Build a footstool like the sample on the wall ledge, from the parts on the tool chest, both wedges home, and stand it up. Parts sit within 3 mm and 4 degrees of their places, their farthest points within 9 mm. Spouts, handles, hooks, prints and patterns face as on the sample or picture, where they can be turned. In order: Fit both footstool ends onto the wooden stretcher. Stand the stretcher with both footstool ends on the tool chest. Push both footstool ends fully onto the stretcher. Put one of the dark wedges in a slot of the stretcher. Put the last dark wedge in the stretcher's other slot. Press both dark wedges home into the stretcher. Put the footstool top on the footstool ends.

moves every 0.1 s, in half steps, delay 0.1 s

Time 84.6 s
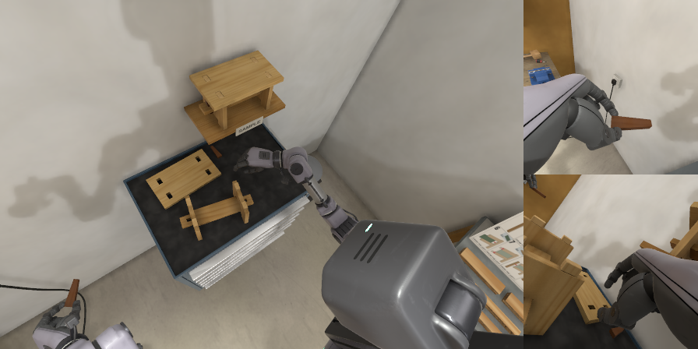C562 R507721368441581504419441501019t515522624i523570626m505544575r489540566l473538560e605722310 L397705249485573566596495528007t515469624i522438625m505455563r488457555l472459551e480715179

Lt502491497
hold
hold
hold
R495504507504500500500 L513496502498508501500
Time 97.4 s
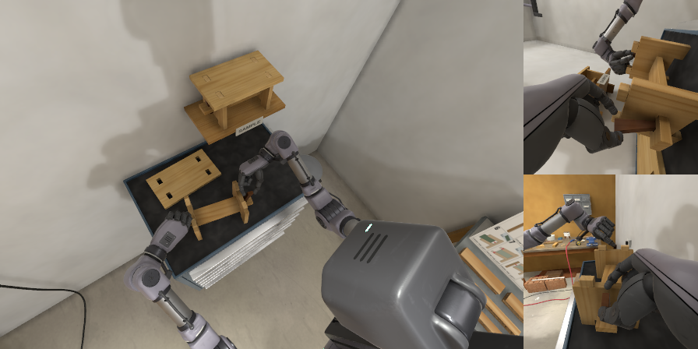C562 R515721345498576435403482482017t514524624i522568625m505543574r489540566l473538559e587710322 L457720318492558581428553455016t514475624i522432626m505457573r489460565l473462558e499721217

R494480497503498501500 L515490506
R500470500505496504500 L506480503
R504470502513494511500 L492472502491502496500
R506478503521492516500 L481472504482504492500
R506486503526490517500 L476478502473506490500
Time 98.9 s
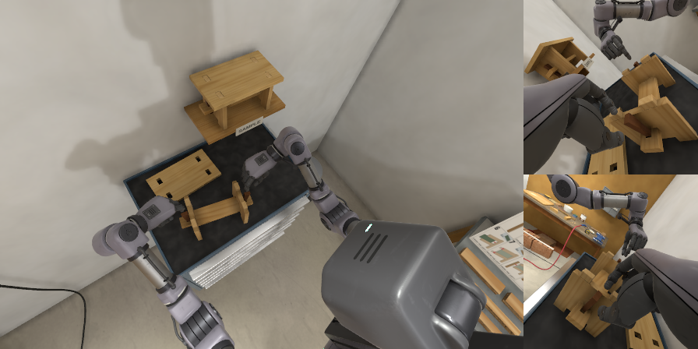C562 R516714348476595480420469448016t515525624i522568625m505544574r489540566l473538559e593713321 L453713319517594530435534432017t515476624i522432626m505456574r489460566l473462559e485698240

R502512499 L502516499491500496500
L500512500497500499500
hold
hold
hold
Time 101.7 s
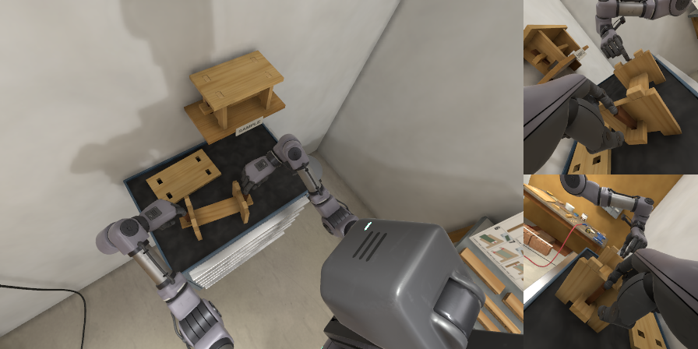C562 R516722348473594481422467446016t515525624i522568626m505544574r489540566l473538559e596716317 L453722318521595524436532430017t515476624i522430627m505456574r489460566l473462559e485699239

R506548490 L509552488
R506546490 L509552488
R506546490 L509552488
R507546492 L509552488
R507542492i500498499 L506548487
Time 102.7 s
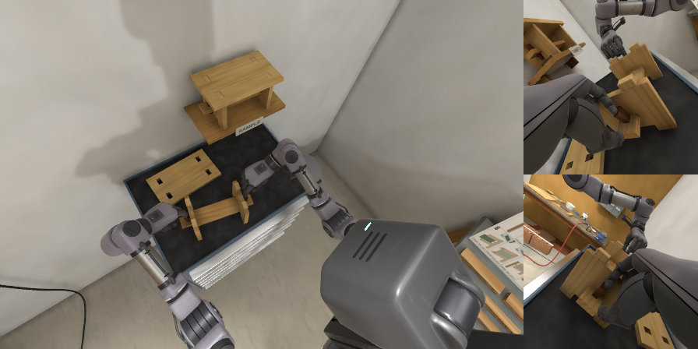C562 R516728348473594481422467446016t515525624i522569625m505544574r489540566l473538559e596718315 L454728318522595524436532430017t515476624i522431625m505456574r489460566l473462559e486700239

R502512495
L503516494
hold
R502514496i500498500
Li499508498
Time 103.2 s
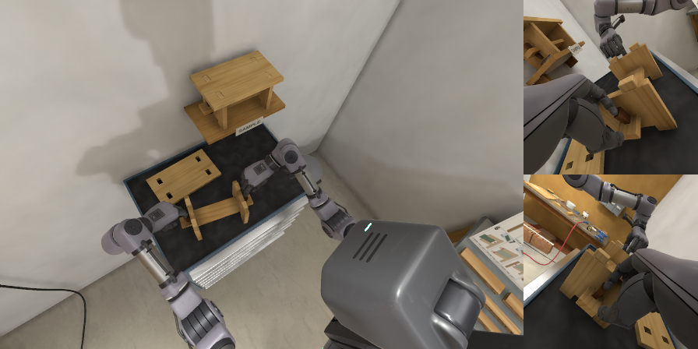C562 R516728348474595481422468446015t515525624i522567626m505544574r489540566l473538559e595718315 L454727318521595523436531430016t515476624i522433626m505456574r489460566l473462559e486699240

R504518495i500499500 L502520492
R504522495 L503524489
R508528493 L505530488
R509532492 L506536485i500507498
R509536492 L506542485
R508538491 L507544484
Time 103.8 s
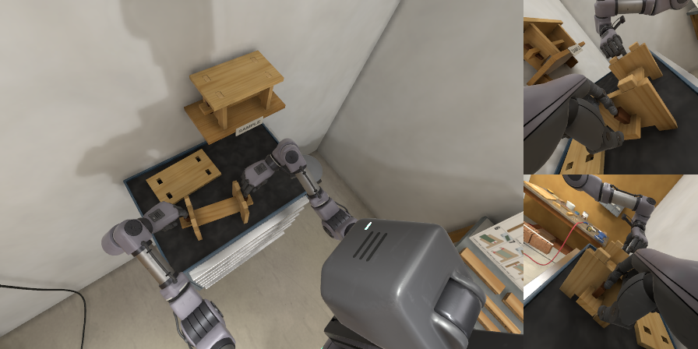C562 R516728348473594481422467446017t515525624i522569626m505544574r489540566l473538559e596718315 L454728318521595524436532430016t515476624i522432625m505456574r489460566l473462559e486700239

hold
R506530490 L506536487
R502522492 L505526488
R501514493i500495499 L504518491
R501510493 L503512494i499508499
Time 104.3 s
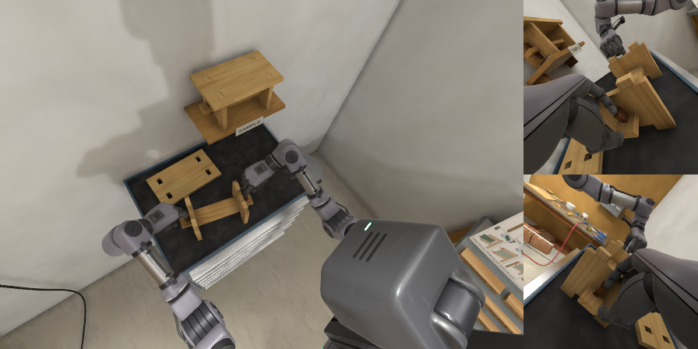C562 R516729348473594481422467446017t515525624i522569626m505544574r489540566l473538559e596718315 L454729317521595524436532430017t515476624i522431625m505456574r489460566l473462559e486700239

R500508496 L502508496
Ri500496500 Li499508499
hold
hold
hold
R503498498t500498501i500498500 L500500496t500501500i500505499
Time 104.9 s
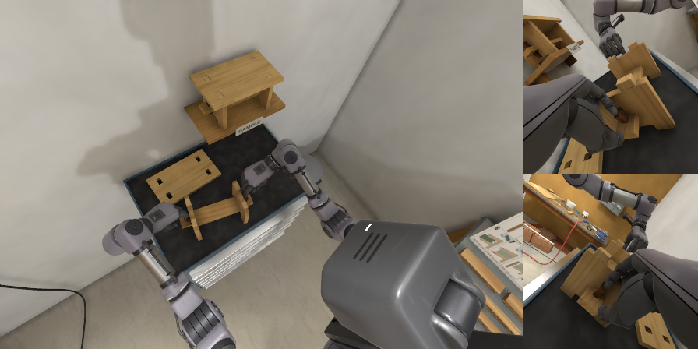C562 R516728348474595482422468446016t515525624i522568626m505544574r489540566l473538559e595718315 L454728318520595522436530430016t515476624i522433626m505456574r489460566l473462559e486699240

R504484500t500497501i500501500 L495486496t500503500i500502499
R506458503503500501500t500497500i500502500 L489464497i500499500
R507436508505500502500i500504500 L480448502502498503500i501493501
R497426511513500506500i500503500 L470460508506494510500i501493501
R484430512520500511500 L461490513508492518500
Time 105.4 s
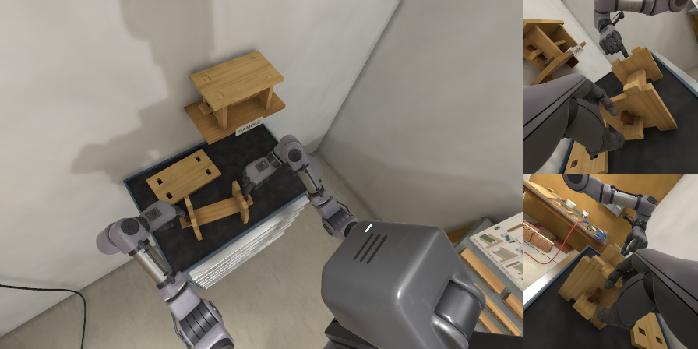C562 R517720348474595484422469446020t515522624i522569626m505544574r489540566l473538559e596716318 L452721317519596522436529429018t515478624i522433625m505456574r489460566l473462559e484697240

R471438514528502516500 L456514520511490524500
R463448516531504519500 L455524526513488527500
R461462516532504521500 L455530526514488529500
R462480515529504518500 L460530523513488527500
R466492513522502515500 L469526518510490522500
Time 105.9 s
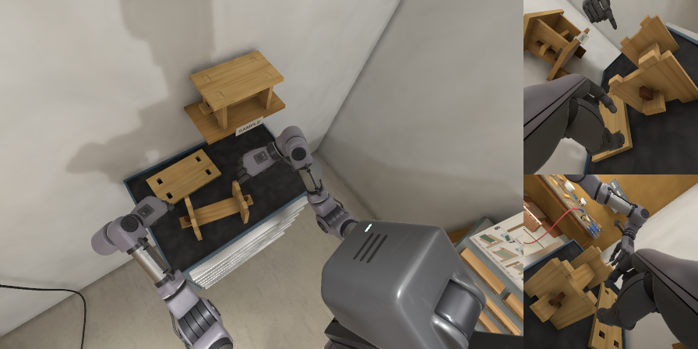C562 R509705353461592507425472440021t515521624i523571626m505544574r489540566l473538559e589714318 L440724323497595532437523426021t515478624i523429626m505456574r489460566l473462559e484696241

R475500509516502512500 L478518515509494516500
R487502505510500506500 L488512507
L497506502
R500502500500500500500
hold
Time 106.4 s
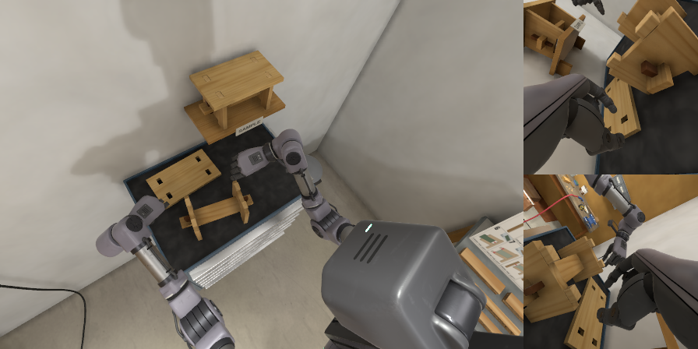C562 R503704355453586519426474438021t515521624i523571626m505544574r489540566l473538559e584715315 L434728326484592537438520424021t515478624i523429626m505456574r489460566l473462559e485697241

B501501499
B506507491
B516518476
B527529460
B534536451
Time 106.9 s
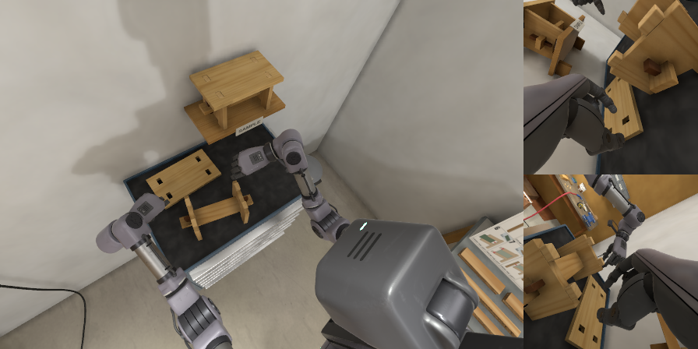C562 R504704357454586520424473440021t515521624i523571626m505544574r489540566l473538559e583715314 L434728329486592538436520426021t515478624i523429626m505456574r489460566l473462559e482697243

B533535453
B528530460
B516517476
hold
hold
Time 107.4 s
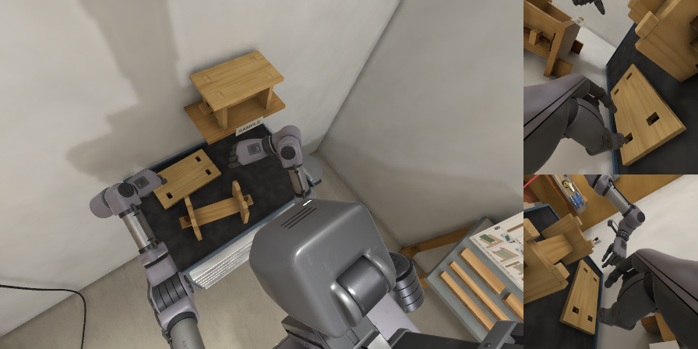C562 R502704367457586527417473452021t515521624i523571626m505544574r489540566l473538559e575715312 L428727350491591539425520436021t515478624i523429626m505456574r489460566l473462559e464697257

hold
hold
hold
hold
R488514507505500502500 L494508506503498505500
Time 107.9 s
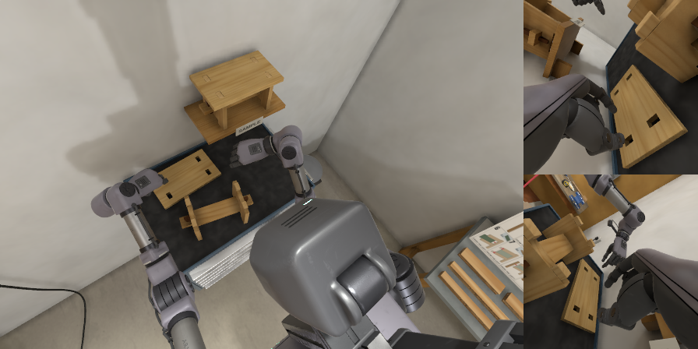C562 R503704367457586527416473452021t515521624i523571626m505544574r489540566l473538559e576715313 L429728350491591539426520436021t515478624i523429626m505456574r489460566l473462559e465697257

R472532516511498503500 L485514513509494511500
R456554523518498504500 L480522521512492516500
R446568531521498504500 L479526523514492520500
R441580534522500502500 L479526523515490522500
R440588536522500499500 L479526523515490522500
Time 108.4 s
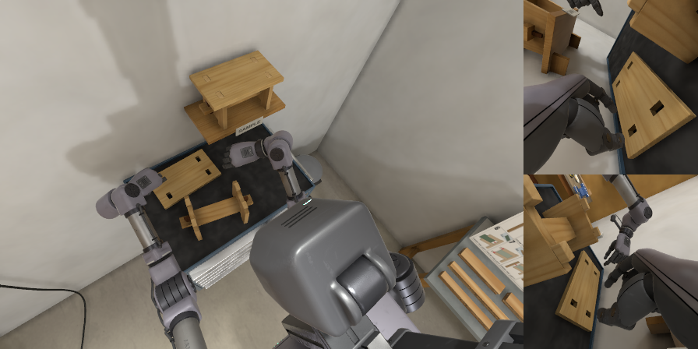C562 R495714372454582535418476448021t515521624i523571626m505544574r489540566l473538559e569716308 L425732354480587545427517434021t515478624i523429626m505456574r489460566l473462559e466698257

R437590536521502497500 L480526521513490523500
R439590535521504497500 L481528520513490523500
R450582526519506496500 L485532518513492518500
R468570516514504497500 L491536512509494511500
R482548508 L496532505504496507500
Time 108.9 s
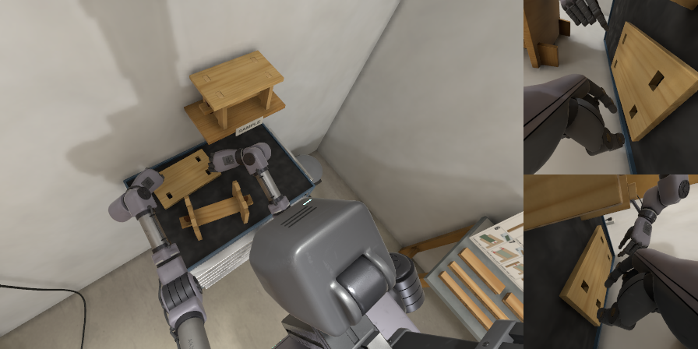C562 R479736381457575549417487446021t515521624i523571626m505544574r489540566l473538559e558714303 L419738360460576552430512430021t515478624i523429626m505456574r489460566l473462559e470701257

R493530504 L499522503
L500512500
hold
hold
hold
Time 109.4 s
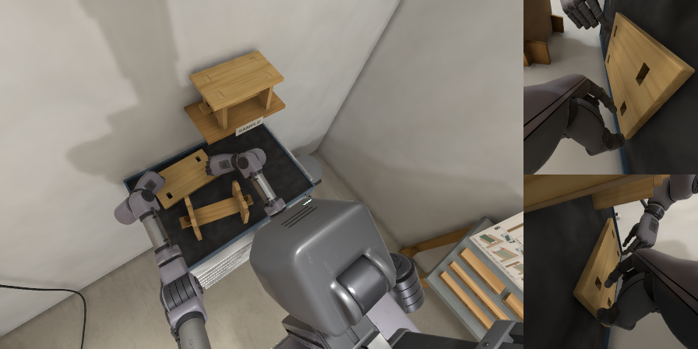C562 R477743382458574552416490447021t515521624i523571626m505544574r489540566l473538559e556714303 L418743360457573553431511429021t515478624i523429626m505456574r489460566l473462559e470701257

R501506502501502502500 L500504500
R500510500 L500510500
R502516499 L500514500
R500516500 L500516500
R500518500 L500518500
R500516500 L500518500
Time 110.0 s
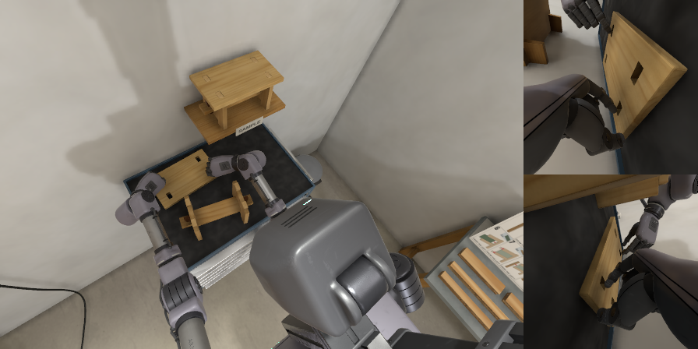C562 R477746382458573553416489447021t515521624i523571626m505544574r489540566l473538559e557714302 L418746360457573553431511429021t515478624i523429626m505456574r489460566l473462559e470701257

R500514500 L500514500
R500510500 L501508502
L501504502500502500500
Ri500501500
Ri500502500 Li500498500
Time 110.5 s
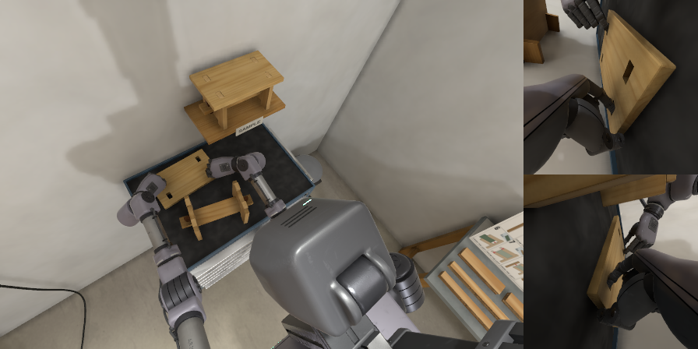C562 R477749382457573553416489447020t515521624i523570626m505544574r489540566l473538559e557714302 L418749361457573553430511429020t515478624i523430626m505456574r489460566l473462559e469700257

hold
Rt500502500i500501500 L502504499t500498500i500501500
R500504500t500505500 Lt500495500i500499500
R500506500 L502506499i500499500
Rt500504500 Lt500499500i500501500
Rt501505499i500495499 Lt501488497i499513497m500500499r500500499l500500499
Rt502518495i499482495m500500497r500500498l500500498 Lt502475492i498525491m500500497r500500497l500500497
Rt503529489i498470488r500500497 Lt503466487i497532486
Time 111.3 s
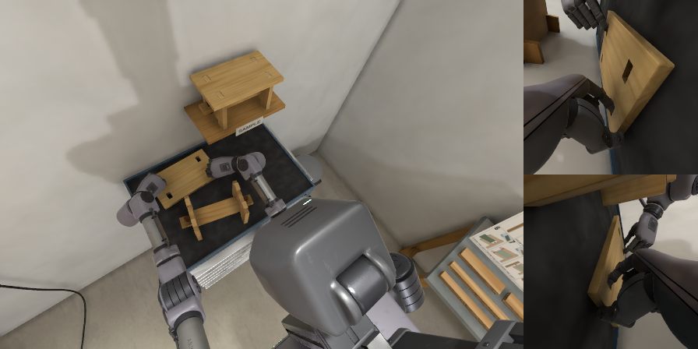C562 R477749383457573553416489447016t515525624i523570625m505544574r489540566l473538559e557714303 L418749361458573554430511429017t515476624i522432625m505456574r489460566l473462559e469700257

Rt503533487i497467486m500500497r500500497l500500497 Lt504467487m500500497r500500497l500500498
R501504497t504533487m500500497r500500497 Lt505466487i498532486m500500497r500500497l500500498
Rm500500497r500500497l500500498 Lm500500497l500500498
Rm500500497r500500497l500500498 Lm500500497r500500497l500500498
R501502497m500500497r500501497l500500498 L502502499
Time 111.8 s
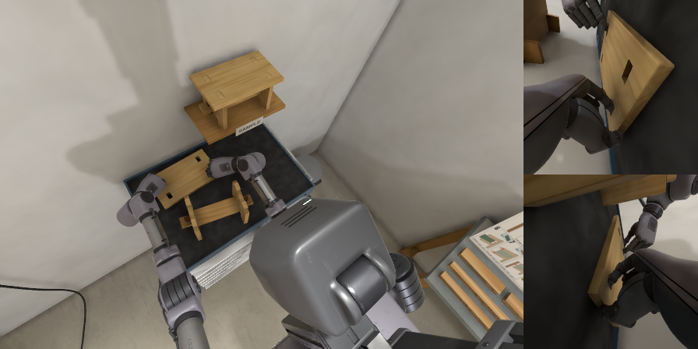C562 R477749382457573553416488447014t514527624i522568625m505544569r489540561l473538556e557714303 L418749361458573553430512429014t514474624i522433625m505456569r489459561l473462555e469700257

R501488497 L502486499m500500497r500499497l500499498
R503466494m500500497r500501498l500501498 L504466495
R507434489502502499500 L508434493i497532485m500500497r500499498l500499498
R512410481m500501497r500501498l500501498 L513410490500504500500
R519396473500504500500 L517396486500506500500
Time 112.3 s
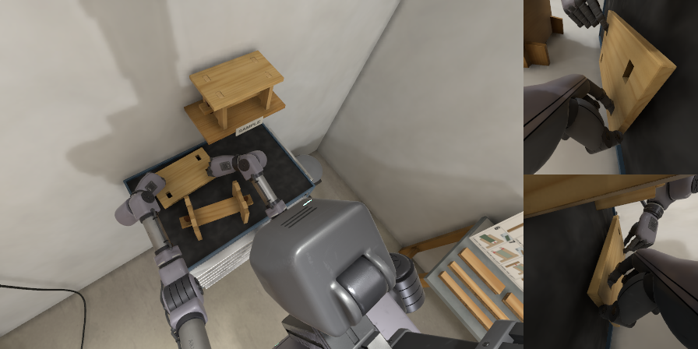C562 R478743381458573553415489448014t514527624i522568625m505544565r488541558l473539553e557715301 L419742360458573553430511429014t514474624i522433625m505456565r488458557l473461552e471703256

R521390472500504500500 L521392484500506500500m500499499r500499499l500499499
R521398472500504500500r500501499l500501499 L522396483498506501500
R519404473502504499500 L519404485
R513426479 L515424489500504500500
R508448486500502500500 L510448494
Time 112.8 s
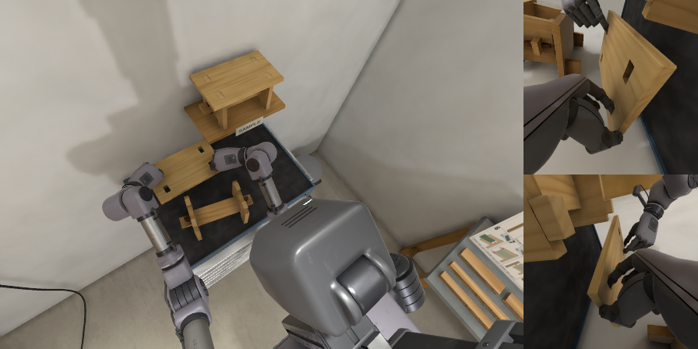C562 R484716374460573555413489451014t514527624i522568625m505545563r488543556l472540551e555716297 L424716355460573555427511432015t514474624i522433625m505455563r488457556l472460551e474704256

R503474494 L506474499
L504490500
hold
Rt505534486
B499500500
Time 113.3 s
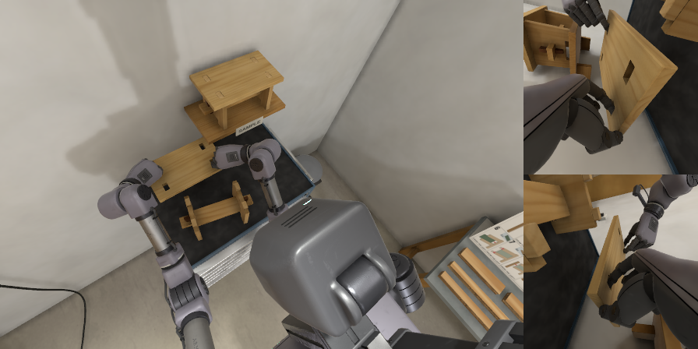C562 R486710372461573556413489453014t514527624i522568625m505545563r488543555l472540551e554715297 L426709354461573555427511433015t514474624i522434625m505455563r488457556l472460551e474703257

B493503497
B483510491
B470517484
R499502494 B460523479
Lt506465486 B451529475
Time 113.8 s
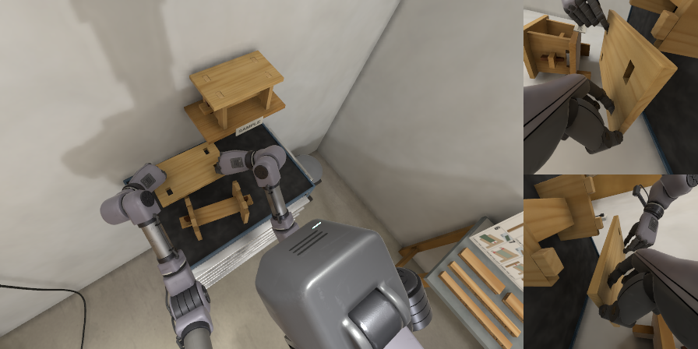C562 R491709365462573557411489455014t514527624i522568625m505545563r488543555l472540551e556715290 L431709349462573557425511435015t514474624i522434625m505455563r488457556l472460551e476703251

B447532472
B446532471
B448531472
B452528475
B460524479
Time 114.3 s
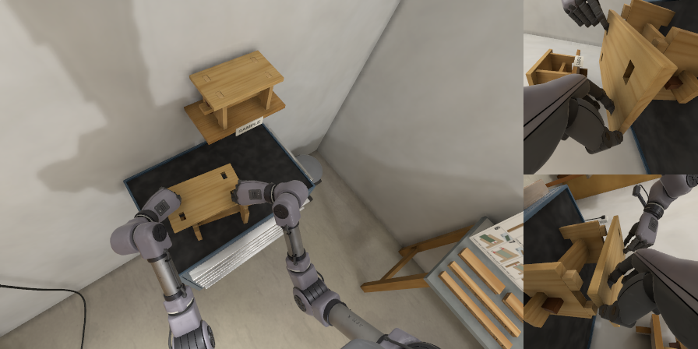C562 R508710338468573560407489465014t514527624i522568625m505545563r488543555l472540551e565715258 L446710328468574560418511443015t514474624i522434625m505455563r488457556l472460551e481703228

B470518484
B483510491
hold
hold
Rt506534486
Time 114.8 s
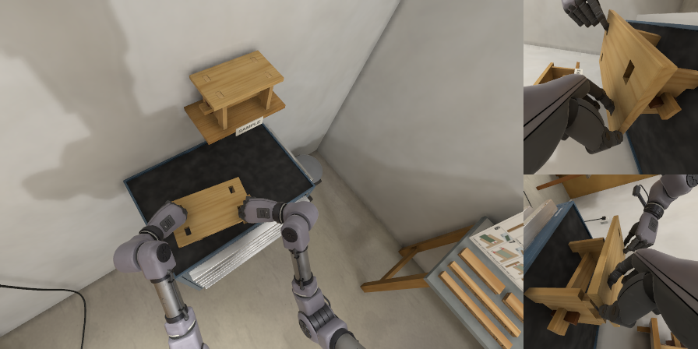C562 R514710327471573562406489468014t514527624i522568625m505545563r488543555l472540551e568715241 L451710319471573561416511447015t514474624i522434625m505455563r488457556l472460551e482703215

hold
hold
hold
hold
R508500509500504500500 L507500517500502500500
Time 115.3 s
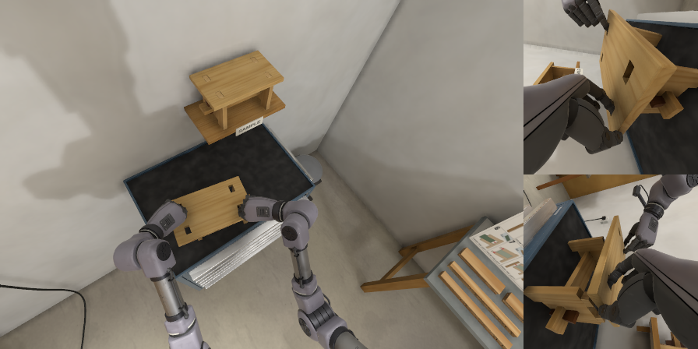C562 R513710327471573562406489468014t515527624i522568625m505545563r488543555l472540551e568715242 L451709320471573561416511447015t514474624i522434625m505455563r488457556l472460551e482703216

R515500519499506498500 L513500532497504499500
R519502526499506498500 L519502542497506499500
R518504527499506498500 L516504541498506501500
R512510516 L512508525498504501500
R504510507500502500500 L505510513
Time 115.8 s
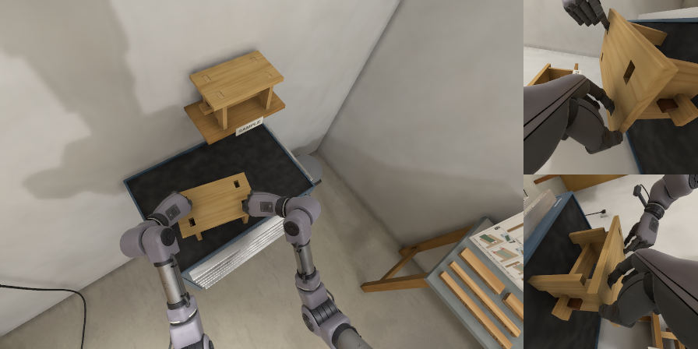C562 R517711332475574562404490473014t515527624i522568625m505545563r488543555l472540551e571715244 L455711328474575561414511450015t514474624i522433625m505455563r488457556l472460551e482697221

Lt507465486
L500502500
hold
hold
R499502503 L501502502
R499504503 L501504502
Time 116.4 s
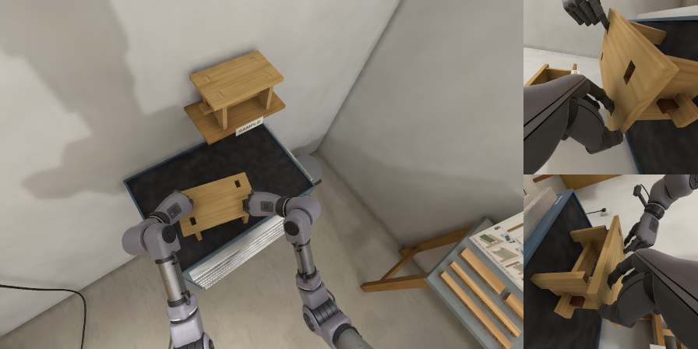C562 R518712333475574562404489474014t515527624i522568625m505545563r488543555l472540551e572715245 L455712329474575561414511450015t514474624i522433625m505455563r488457556l472460551e482696221

R500508504 L501506502
R499510503 L501508502
R499510503 L501510502
R498508501 L500508500
R500506500 L500506500
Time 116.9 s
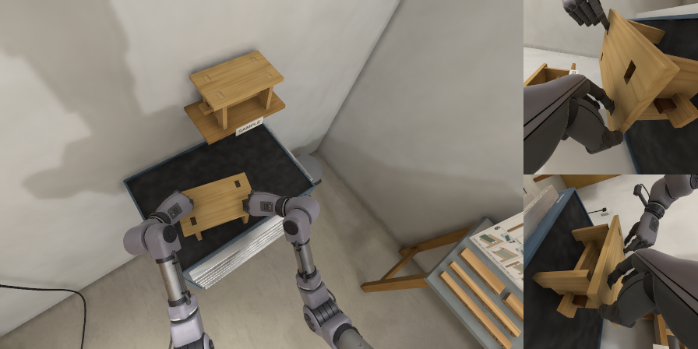C562 R518714333475574562404489474014t515527624i522568625m505545563r488543555l472540551e572716244 L455714329474575561414511450015t515474624i522433625m505455563r488457556l472460551e482696221

R499506498 L500506500
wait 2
R500502500t505526491i498475491 Lt506473491i498525491
Rt501509498i499491498 Lt502491498i499509498
Rt500499500i500501500 Lt500501500i500499500
hold
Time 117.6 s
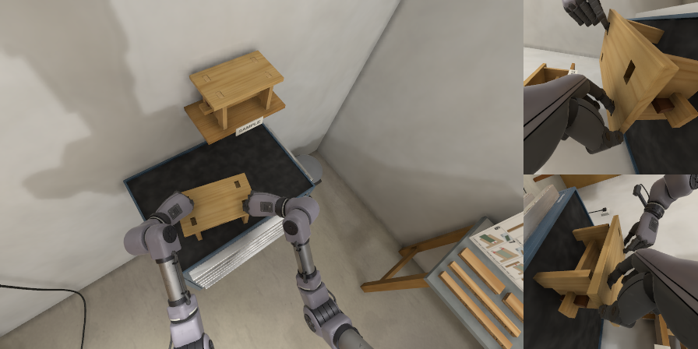C562 R518715333474574562404489474015t515526624i522568625m505545563r488543555l472540551e573716244 L455715329474575561414511450016t515475624i522433625m505455563r488457556l472460551e482697221

Ri500501500 Li500499500
Rt500500499i500501500 Lt500500499i500499500
Rt500498500i500503500 Lt500502500i500497500
Rt500497500i500504500 Lt500503500i500496500
R500500500t500498500 L500500500i500496500
R500492500i500504500 L500490500i500496500
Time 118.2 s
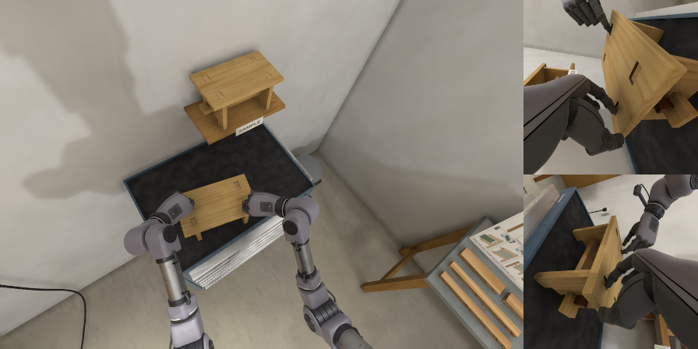C562 R518715333475574562404489474020t514523624i523571625m505545563r488543555l472540551e573716244 L455715329474575561414511450021t514479624i523430625m505455563r488457556l472460551e482697221

R500482500 L500482500
R500476500t500499500i500500501m500499503r500499503l500499502 L500476500t500501500i500500501m500501503r500501503l500501502
R500480500i500498500m500499507r500498506l501498505 L500482500t501500500i500502500m500500506r500501505l501502505
Rt501499500i500497500m500498507r500498507l501498506 L500488500i500502500m500500506r500501505l501502505
R500496500m500500506r500499506l500499505 Lt500499500m500500506r500501506l500501505
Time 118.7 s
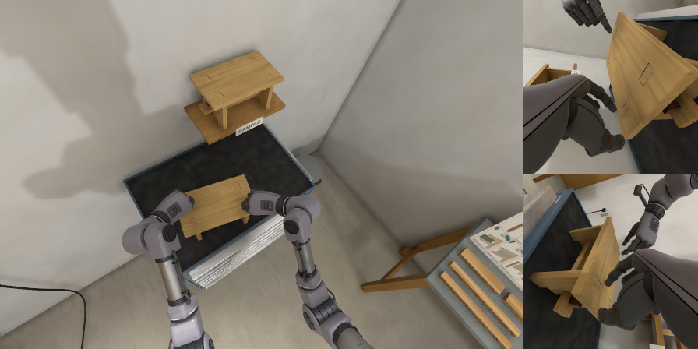C562 R518711333475574562404489474022t514521624i523574626m505544566r488542559l473539553e572715245 L455711329474575561414510450023t515480624i523427626m505456566r488458558l473461553e482696222

Rm500500505r500499504l500500504 Lt500499500m500501505r500501505l500500504
Rr500499503 Lm500501504r500501504
R499500503t500497500i500503500 Lt500502500i500497500l500500502
R498502508493498499500r500500501 L499500494495500496500t500503500
R495502516484496500500 L502502487490502490500
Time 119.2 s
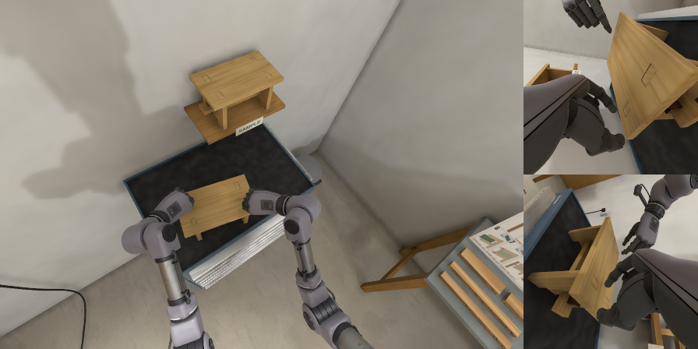C562 R517711333475574562404489474022t515520624i523572625m505543574r489540566l473538559e572715246 L455711329474575561414510450022t515480624i523428625m505457574r489460566l473462559e482695222

R494500526475496500500 L503502480483504482500
R494500533469496499500 L502502476478504478500
R493502536465496499500 L502502471476506477500
R493504536465496499500 L503504473476506477500
R493510529472496500500 L502510478479504480500
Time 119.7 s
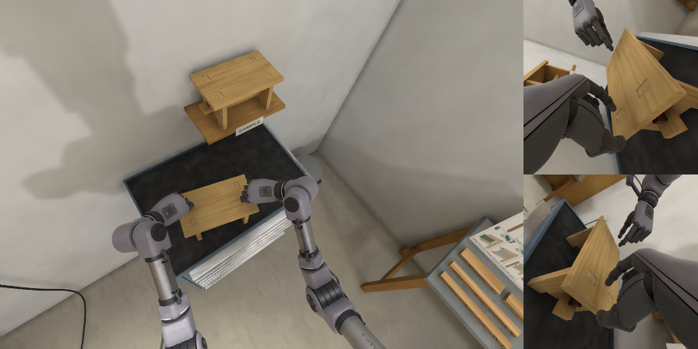C562 R516712340474586543405484473026t515518624i523575625m505543574r489540566l473538559e573705258 L456712323487586549415516451026t515482624i523426625m505457574r489460566l473462560e477693222

R496514521481498499500 L500516484485502486500
R498520508 L501520490492502493500
R499520503497500499500 L502522496496502498500
R500518500 L500518500
hold
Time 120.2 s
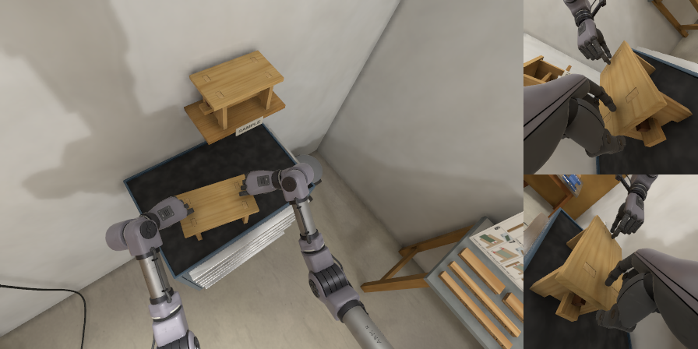C562 R515716344474592529405481474026t515518624i523575625m505543574r489540566l473538559e573696266 L457716319498592539415519451026t515482624i523426625m505457574r489460566l473462560e474690223

R502500499500500500500 L499498498
R501486497i500501501 L501486497i500500501
R501474497 L500474500
R500468500 L499470503
L500480500
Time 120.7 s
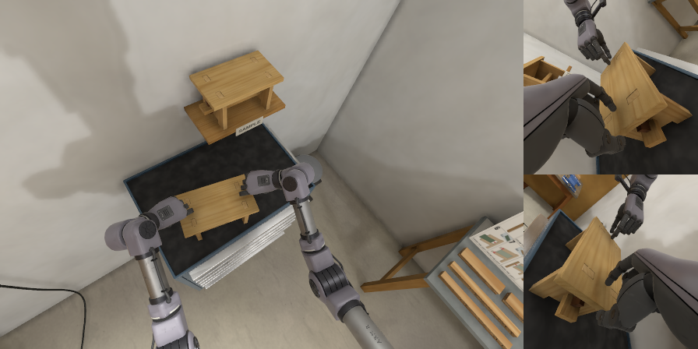C562 R515713343473592528405480474026t515518624i523575626m505543574r489540566l473538559e573696266 L457713319499592539415519451026t515482624i523425626m505457574r489460566l473462560e474690223

R500494500i500499500
hold
hold
hold
hold
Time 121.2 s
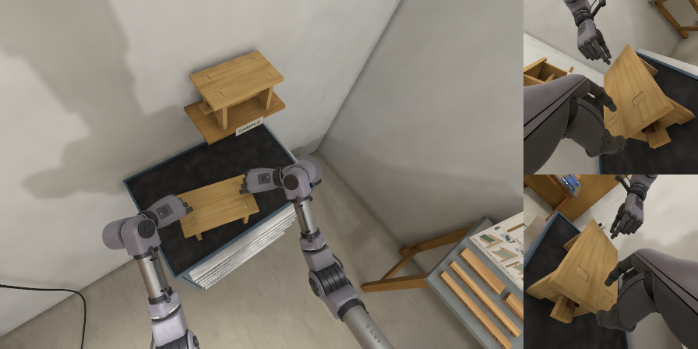C562 R515711344473592529405481474026t515518624i523575626m505543574r489540566l473538559e573695267 L457711319498592539415519451026t515482624i523425626m505457574r489460566l473462560e474689223

R509490500t500497501i500503500 L493488495t500503500i500497499
R523476501t500494501i501507500 L482474485t500506500i500494499
R549460505t500491500i501510500 L462460469t500509500i501491500
R572454505t500490500i501510500 L447454454t500510500i501490500
R582452506t500489500i501510500 L438454448t500511500i501490500
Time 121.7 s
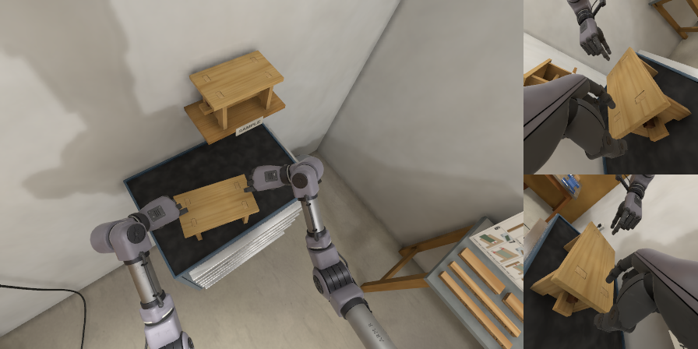C562 R520706344473592529405481474035t515512625i524581626m505543574r489540566l473538559e576695268 L453706316498592539415519451035t515488624i524419625m505457574r489460566l473462560e471689222

R579458506t500489500i501510500 L441458448t500511500i501489500
R563466506t500490500i501510500 L451468459t500511500i501490500
R545478502 L465476471t500507500
R522488502 L482488485
hold
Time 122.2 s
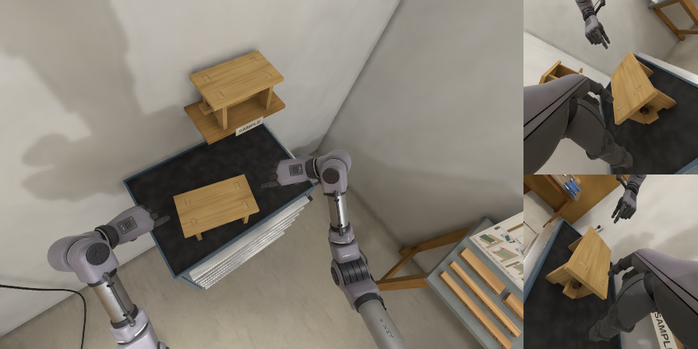C562 R538696345473592529405481474060t515496625i525598626m505543574r489540566l473538559e589694272 L439696304498592539415519451060t515505624i525403626m505457574r489460566l473462560e460689217

R500500500
hold
hold
hold
hold
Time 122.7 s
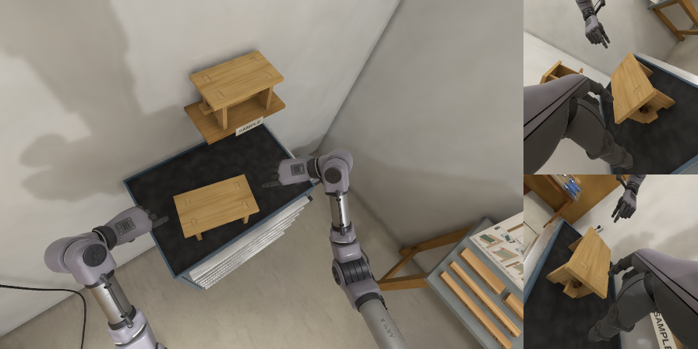C562 R538696345473592529405481474060t515495625i525598626m505543574r489540566l473538559e590693273 L439696304498592539415519451060t515505624i525403626m505457574r489460566l473462560e459689216

hold
hold
hold
hold
hold
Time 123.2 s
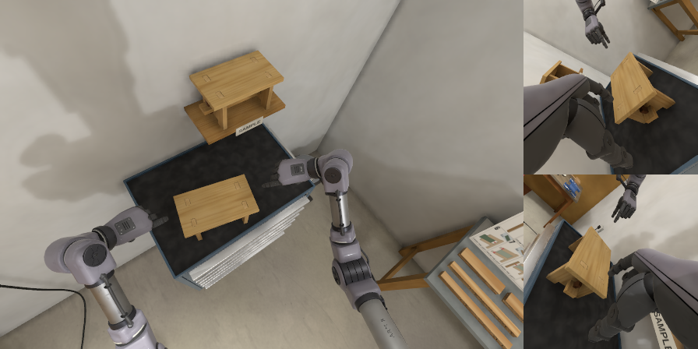C562 R538696345473592529405481474060t515495625i525598626m505543574r489540566l473538559e590693273 L439696304498592539415519451060t515505624i525403626m505457574r489460566l473462560e459689216

done
